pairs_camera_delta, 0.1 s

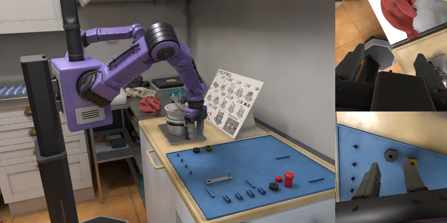R 121 98 1183, 4 95 32, 73 -24 64, 42. L -166 -267 1674, 4 95 32, 95 6 -30, 94. Base. Camera 567, -5 -95 -32

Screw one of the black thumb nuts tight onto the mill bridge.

R: position x=+3 y=+39 z=+7 rotation rx=-0.3 ry=-3.2 rz=-1.6 | L: position x=+0 y=+0 z=+0 | base forward=+0 left=+0 turn_left=+0.0
